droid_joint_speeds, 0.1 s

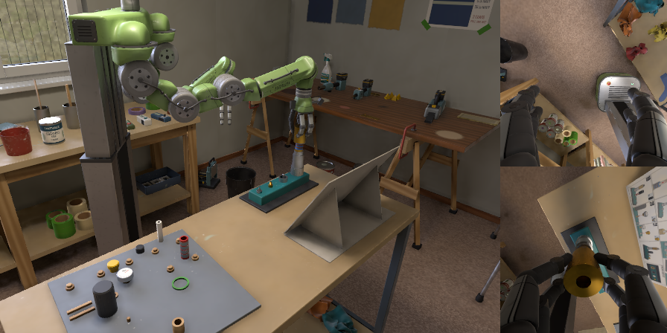R joints -20 52 39 16 128 137 -141, 649 8 238, 0 0 -100, 33 -95 0, 29, tips 19 -23 146, 18 23 145, -18 20 145, -18 -20 146. L joints 38 -42 96 63 105 165 157, 346 402 167, 0 0 -100, 0 -100 0, 126, tips 18 74 147, 18 -74 147, -18 -74 147, -18 74 147. Torso joints 734. Base. Camera 377 -1351 751, 5 90 -44, 100 -4 2

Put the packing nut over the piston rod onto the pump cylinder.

[0.00, -0.15, -0.11, 0.16, 0.13, -0.19, 0.13, 0.88, 0.000, 0.000, 0.000, 0.000, 0.000, 0.000, 0.000, 0.000, 0.000, 0.000, 0.000, 0.000, 0.00, -0.01, 0.00, 0.01, 0.00, 0.00, 0.00, 0.00, 0.000, 0.000, 0.000, 0.000, 0.000, 0.000, 0.000, 0.000, 0.000, 0.000, 0.000, 0.000, 0.001, 0.000, 0.000, 0.00]
